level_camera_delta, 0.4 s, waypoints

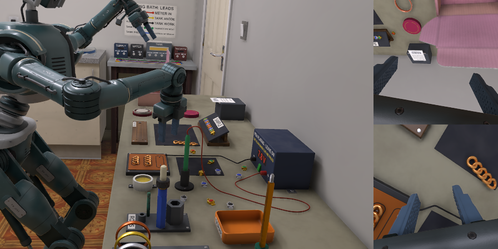R -34 390 1119, -3 97 22, 61 -16 78, 50. L -159 136 1719, 59 80 -8, 18 -3 98, 110. Base. Camera 454, 2 30 95, 100 -6 0

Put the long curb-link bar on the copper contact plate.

R549505564480449490500 L500500500 B500500500
